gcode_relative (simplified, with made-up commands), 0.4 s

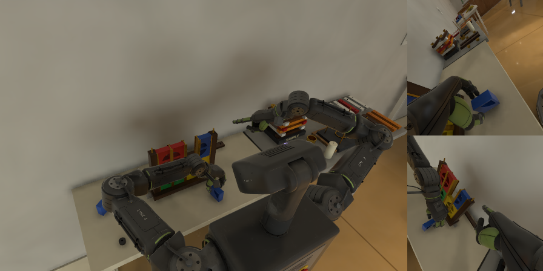R 388 -252 1051, 1 1 -100, 91 42 1, 0, tips 28 83 87, 27 146 95, 5 40 64, -10 37 58, -21 38 54. L 401 -92 811, 0 0 -100, -19 98 0, 38, tips 15 -20 124, 24 -73 125, 6 -73 126, -10 -40 66, -22 -40 59. Base. Camera -190 346 1736, 64 -40 -66, -49 -87 5

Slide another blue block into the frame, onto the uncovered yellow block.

T2 G91 G1 X0.0 Y0.0 Z0.0 A0.0 B0.0 C0.0 S6.0
T2 M100 (thumb) -0.1 -11.0 0.1
T2 M100 (index) 0.1 11.3 -0.8
T2 M100 (middle) 0.0 13.7 0.0
